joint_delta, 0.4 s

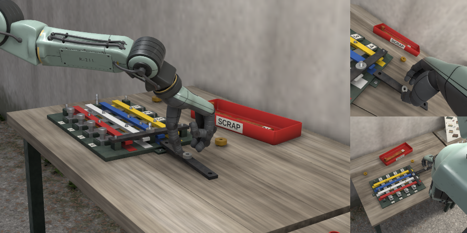R joints 50 23 63 30 -62 -50, 554 -389 34, 2 5 -100, 99 -13 1, 32, tips 19 30 149, 31 81 150, 8 81 150, -13 49 79. Torso joints 827. Base. Camera -262 -1365 501, 59 75 -30, 78 -62 1

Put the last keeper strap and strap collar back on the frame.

R500511439515543470483t500509500i500492500m500491500r500500500 B500500500
